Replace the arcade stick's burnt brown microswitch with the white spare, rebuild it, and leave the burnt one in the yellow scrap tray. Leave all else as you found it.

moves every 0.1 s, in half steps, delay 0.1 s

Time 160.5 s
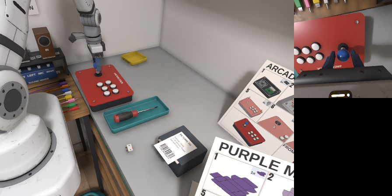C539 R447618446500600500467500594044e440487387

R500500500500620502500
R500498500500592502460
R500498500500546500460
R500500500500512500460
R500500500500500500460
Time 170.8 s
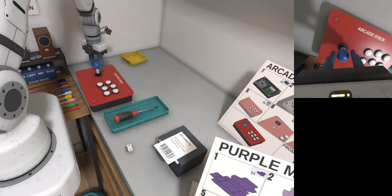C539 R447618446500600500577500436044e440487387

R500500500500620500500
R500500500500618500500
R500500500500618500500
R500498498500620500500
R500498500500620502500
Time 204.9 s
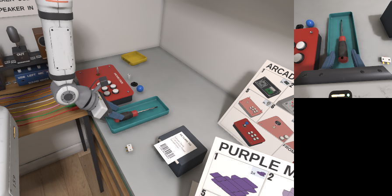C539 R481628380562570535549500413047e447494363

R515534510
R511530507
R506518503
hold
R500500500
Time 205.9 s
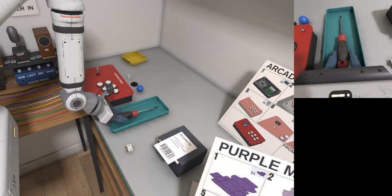C539 R485637382562571534548500412033e451502367

hold
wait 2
R500470500
R500438500502502502500
R498410496511516511500
R499400494522532523500
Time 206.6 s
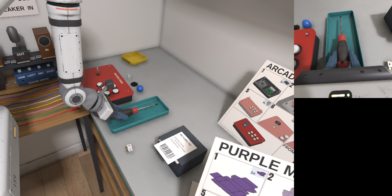C539 R485630382562571534547501412032e449495363

R503412494531546532500
R503434494538556537500
R503452494538562537500
R503460494536564536500
R503462494536566536500
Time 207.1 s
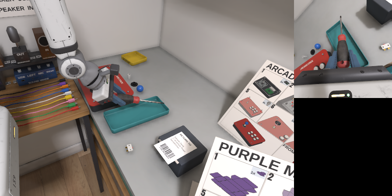C539 R485610380554579529500535406032e439474344

R503462492534566536500
R501462492530568536500
R501464494528566534500
R500472496523556525500
R502480496516544518500
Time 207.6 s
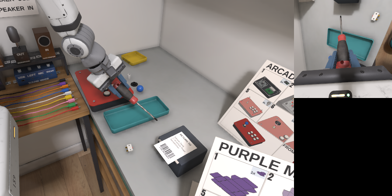C539 R486600379543587523435548441032e433466333

R500486496512536516500
R500486496512536516500
R500486496512536516500
R502486496512538516500
R501488494510538515500
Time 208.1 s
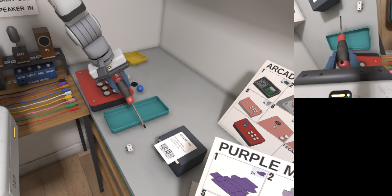C539 R486596378538590520414542473032e431464329

R501488494510540515500
R501486494514554520500
R503484492517568524500
R503486492519576524500
R503488492517578524500
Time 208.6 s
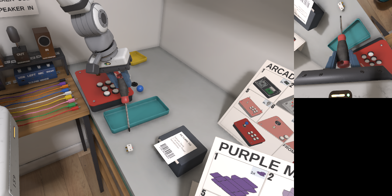C539 R487592376530594516406525524032e431462326

R501490490515580524500
R503494490514580522500
R503498490512580520500
R505500493510580519500
R503504490508580519500
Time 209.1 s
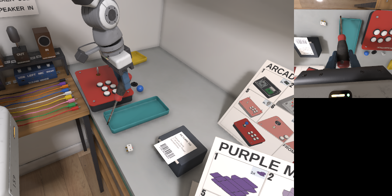C539 R487590374520597511447501584032e432462325

R503508490508580517500
R505510491506580515500
R505508491504580515500
R505508491502582514500
R503510488502582514500
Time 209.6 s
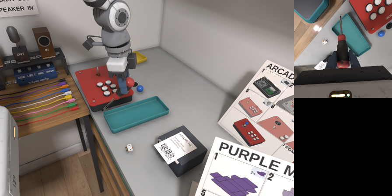C539 R489592371510599505520493598032e436464327

R503510490501578512500
R503510492499574512500
R500512496499564510500
R500516500499550506500
R495526505500532504500
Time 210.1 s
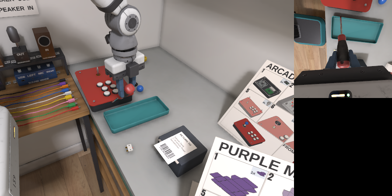C539 R489595369501600501579498561032e441467329

R492532513500516502500
R495522511
hold
R498498498500500500500
hold
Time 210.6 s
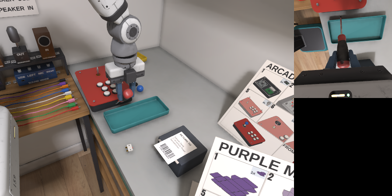C539 R488601371500600500587500548032e444470332

hold
R492494513500500500507
R485486528
R477478542
R472474549
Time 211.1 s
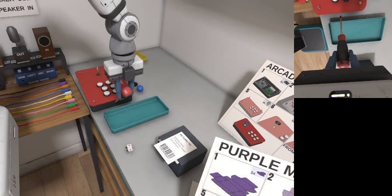C539 R487600374500600500588500548033e442469333

R472474553502500500507
R470474553
R470478553
R470484551502500502507
R475490545
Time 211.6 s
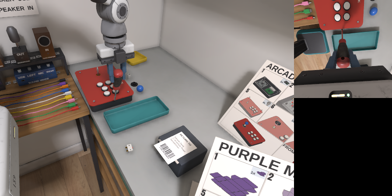C539 R479593387501600500588500548032e436469337

R479492540
R482494534
R485498526
R492498515
hold
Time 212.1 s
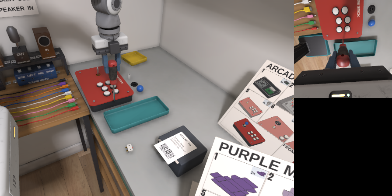C539 R474592398500600500588500548032e434470341

hold
hold
R500484496502500500490
R503466492
R505444495500504500500
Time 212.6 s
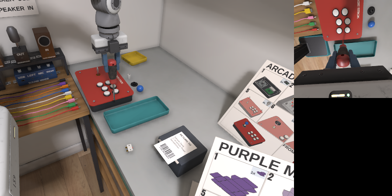C539 R473591398500600500588500548032e434469341

R508430503498512500500
R514442516498528500500
R523466527500544500500
R537486545500572500500
R548494558500594502500
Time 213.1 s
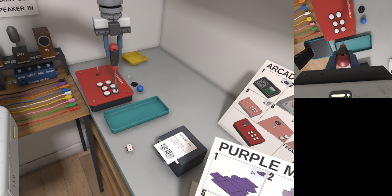C539 R477577400500600500595500530031e431467337

R546500556500588500500
R537500545502570500500
R520498522502540500500
R505498507500514498500
R500500500500502498500
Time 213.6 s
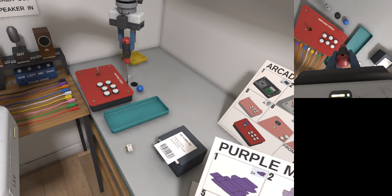C539 R487576413499600500593501464031e438474345

hold
R500502500
R500514502
R500528504
R500542502
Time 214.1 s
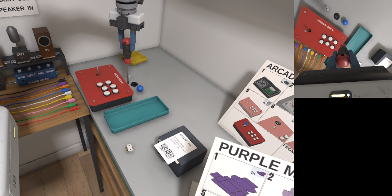C539 R487578413500600500593500463031e438474346

R500546500
R498534500
R500518500
R500510500
R500508500500492500500
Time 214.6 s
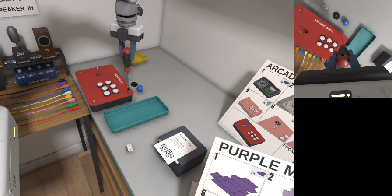C539 R487587413500600500593500463031e441478349

R500504500500450500500
R498502502500406500500
R498502502500386500500
R498502500500380500500
R498502500500380500500
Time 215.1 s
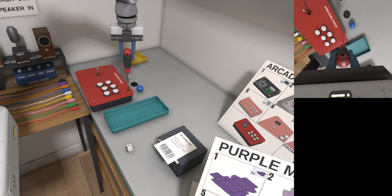C539 R487588413500600500598500519031e441478350

R498502500500380500500
R500500500500380500500
R500500498500382500500
R500500498500382500500
R498500500500380500500
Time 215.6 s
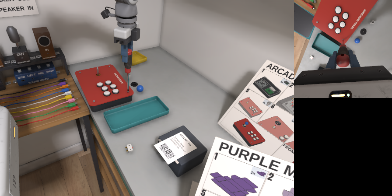C539 R487588413500600500526500597031e441478350

R498500500500380498500
R500500500500382500500
R500500500500382500500
R500500500500380500500
R500500500500380500500
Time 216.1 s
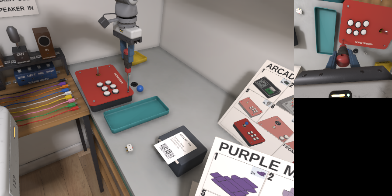C539 R487588413500600500433500574031e441478350

R500500500500382500500
R500500500500382500500
R500500500500380500500
R500500500500380500500
R500500500500380500500
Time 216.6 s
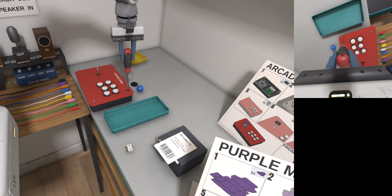C539 R487588413500600500408500462031e441478350

R500500500500382500500
R500500502500382500500
R500500502500380500500
R500500500500380500500
R498500500500382500500
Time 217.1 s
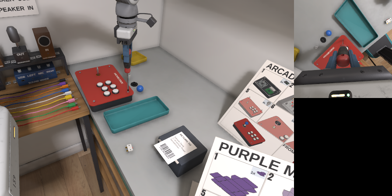C539 R487588413500600500493500400031e441478350

R498500500500390498500
R498500500500430500500
R500500500500474500500
hold
hold
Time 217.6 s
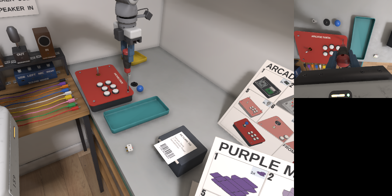C539 R487588413500600500563500423031e441478350

R500494500
R500488500500508500500
R500488500500548500500
R500494498500592502500
R500500498500612502500
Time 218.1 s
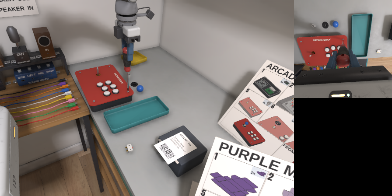C539 R487586413500600500543500410031e441477349

R500500498500614500500
R500498500500614500500
R500498500500616500500
R500500498500616502500
R498500498500616502500
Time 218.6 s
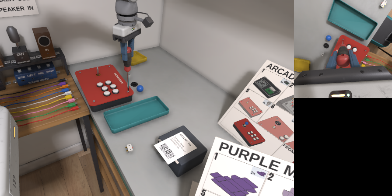C539 R487586413500600500441500419031e441477349

R498498498500616500500
R498498500500616500500
R498498500502616500500
R500500500502616502500
R500500500500616502500
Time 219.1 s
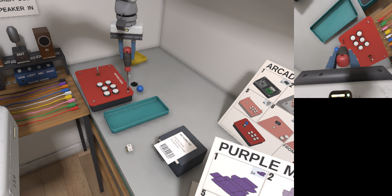C539 R487586413500600500401500514031e440477349

R500500500500616502500
R498498500500616500500
R498498500500616500500
R498498502500616500500
R500500502502616502500
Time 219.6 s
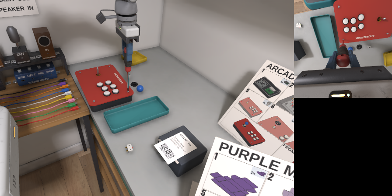C539 R487586413500600500466500594031e440477349

R500500500502616502500
R500498500500616500500
R500498500500616500500
R500500500500608500500
R500506500500568500500
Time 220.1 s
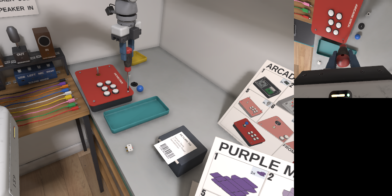C539 R487586413500600500567500574031e440477349

R500512500500516500500
R500510500500456500500
R500504500500410500500
R498502500500388500500
R498502500500382498500
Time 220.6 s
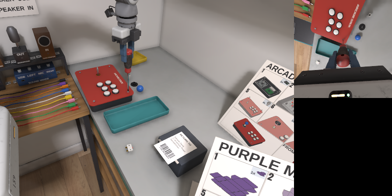C539 R487588413500600500547500588031e441478350

R498502500500382500500
R500502500500384500500
R500502500500384500500
R500502498500384500500
R500502498500384500500
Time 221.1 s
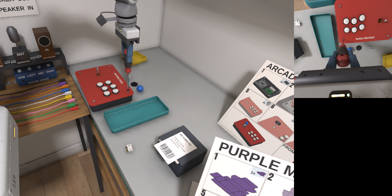C539 R487588413500600500443500582031e441478350

R500502500500384500500
R500502500500384500500
R500502500500384500500
R500502500500384500500
R500502500500384498500
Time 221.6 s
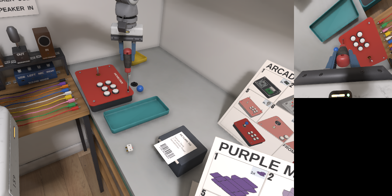C539 R487588413500600500401500489031e441478349

R500502500500384498500
R500502500498384500500
R500502502498384500500
R500502500500384498500
R500502500500384498500
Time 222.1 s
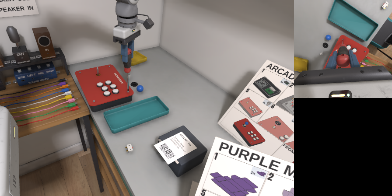C539 R487588413500600500463500407031e441478350

R500502500500384500500
R500502502498384500500
R500502502500392498500
R500502500500432498500
R500502500500474500500
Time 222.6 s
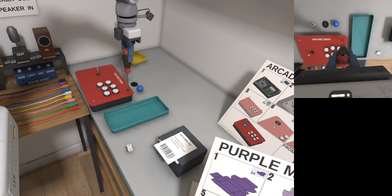C539 R487588413500600500560500420031e441478350

hold
hold
R500494500
R500488500500510500500
R500488500500550500500
R500494498500592500500
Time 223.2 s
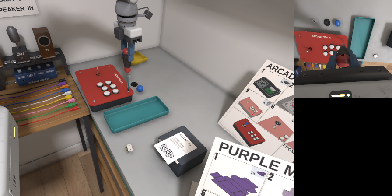C539 R487587413500600500562500422031e441478349

R500498498500612500500
R500500498500614502500
R498500498500614502500
R500498500500616500500
R500498500500616500500
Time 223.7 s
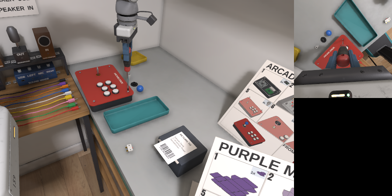C539 R487586413500600500470500405031e441477349

R498498500500616500500
R498500498500616500500
R498500498500616500500
R498498500502616502500
R500498500502616502500
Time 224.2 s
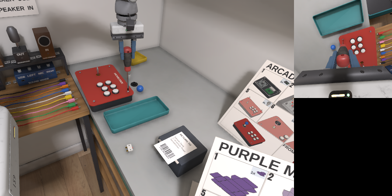C539 R487586413500600500402500482031e440477349

R500500500500616500500
R498500500500616500500
R498498500500616502500
R500498500502616502500
R500500500502616500500
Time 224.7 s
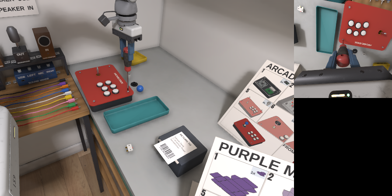C539 R487586413500600500438500578031e440477349

R500500500500616500500
R498498502500616502500
R500498502500616502500
R500498500500616500500
R500500500500608500500
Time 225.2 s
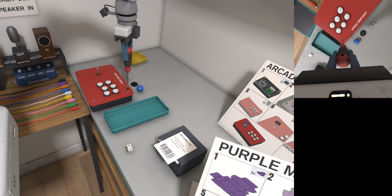C539 R487586413499600500540500592031e440477349

R500506500502568500500
R500512500500516500500
R500510500500456500500
R498504500500410498500
R498502500500388498500
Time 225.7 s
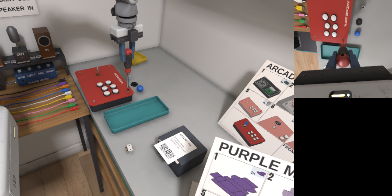C539 R487588413500600500571500571031e441478350

R500502500500384500500
R500502500500384500500
R500502500500384500500
R500502500500384500500
R500502500500384500500
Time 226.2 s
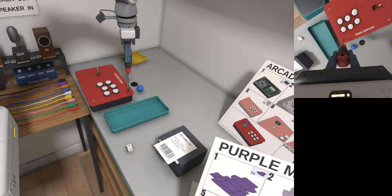C539 R487588413500600500472500596031e441478349

R500502500500384500500
R500502500500384500500
R500502500500384500500
R500502500500384500500
R500502500500384500500
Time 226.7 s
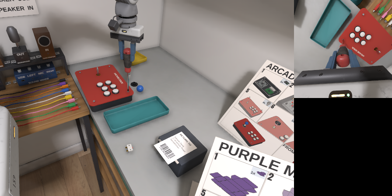C539 R487588413500600500402500521031e441478349

R500502500500384500500
R500502500500384500500
R500502500500384500500
R500502500500384500500
R500502500500384500500
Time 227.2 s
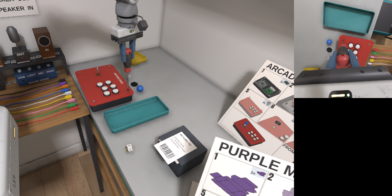C539 R487587413500600500436500423031e441478349

R500502500500384500500
R498502502500384498500
R498502502500384498500
R500502502500392500500
R500502500500432500500
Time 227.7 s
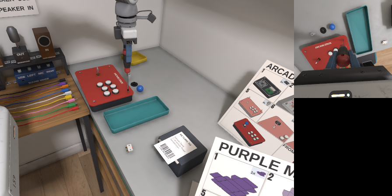C539 R487587413500600500538500407031e441478350

R500502500500476500500
hold
hold
R500494500
R500488500500508500500
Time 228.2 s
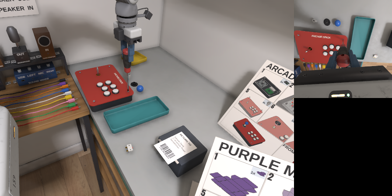C539 R487587413500600500564500423031e441478350

R500488498500548500500
R500494498500592500500
R500498498500612502500
R500500500500616502500
R500500500500616500500
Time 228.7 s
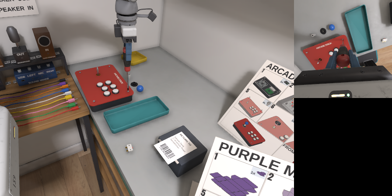C539 R487586413500600500513500401031e441477349

R500500498500616500500
R498498498500616500500
R498498498500616500500
R498498500500616500500
R500500500502616502500
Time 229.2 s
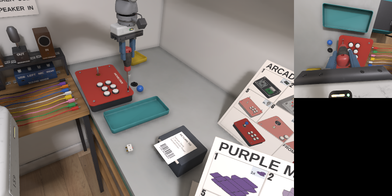C539 R487586413500600500418500442031e440477349

R500500500502616502500
R498498498500616502500
R498498500500616500500
R498498500500616500500
R498500500500616502500
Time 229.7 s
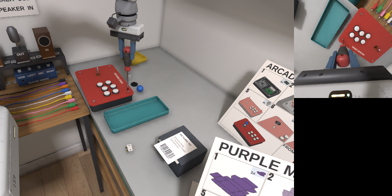C539 R487586413500600500411500545031e440477349

R500500500502616502500
R500500502500616500500
R500498500500616500500
R500498502500616500500
R500498500502616500500
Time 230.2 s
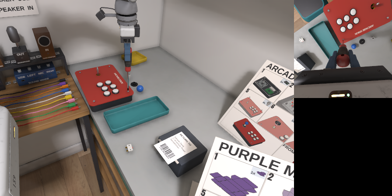C539 R487586413500600500498500600031e440477349

R500500500502616500500
R500500500502608502500
R500506500500568502500
R500512500500516500500
R500510500500456498500
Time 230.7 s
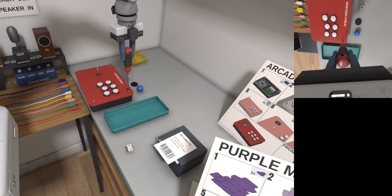C539 R487586413500600500578500563031e441477349

R498502500500408498500
R498502500500388498500
R500502500498384500500
R500502500500384500500
R500502500500384500500
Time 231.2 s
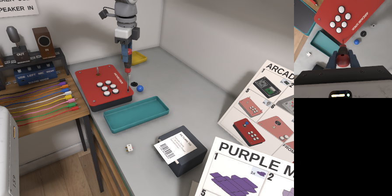C539 R487587413500600500515500599031e441478349

R500502500500384500500
R500502500500384500500
R500502500500384500500
R500502500500384500500
R500502500500384500500
